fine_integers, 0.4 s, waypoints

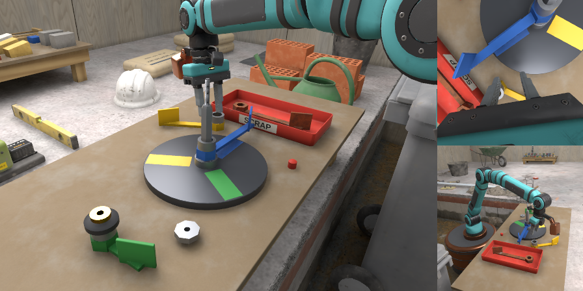R 843 -271 281, -21 5 -98, 25 97 0, 42. Base. Camera 346 300 618, 55 -67 -50, -76 -65 3
84279,-27145,28115,-3750,-28993,-366,4170,0,0,0

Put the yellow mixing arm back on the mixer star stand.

90037,-29602,26715,7904,-28253,862,4170,-3,-14,0
